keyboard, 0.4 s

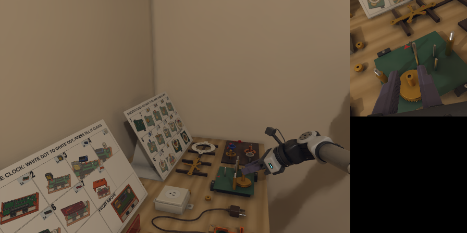R 242 420 748, -66 59 46, 57 0 82, 25. Base. Camera 1305, -1 29 96, 100 2 0

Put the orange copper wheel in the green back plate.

> d33 r26 w55 e5
